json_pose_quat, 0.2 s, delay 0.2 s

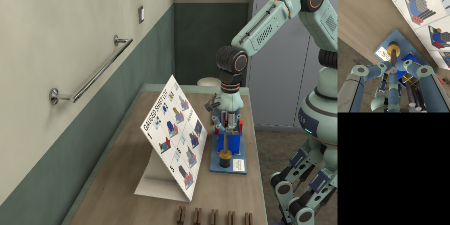R 523 217 174, 0 -1 -100, -8 -100 0, 10, tips 0 -13 146, 11 6 146, -12 7 146. Base. Camera 873 1107 750, -15 -87 -47, -98 18 -3
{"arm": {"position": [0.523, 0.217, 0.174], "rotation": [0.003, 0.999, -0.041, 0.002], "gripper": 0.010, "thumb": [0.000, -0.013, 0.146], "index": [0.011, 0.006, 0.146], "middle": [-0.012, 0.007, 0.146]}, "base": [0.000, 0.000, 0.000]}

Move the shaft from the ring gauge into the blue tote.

{"arm": {"position": [0.521, 0.216, 0.179], "gripper": 0.000, "thumb": [0.000, 0.000, 0.139], "index": [-0.007, -0.004, 0.135], "middle": [0.008, -0.004, 0.135]}}
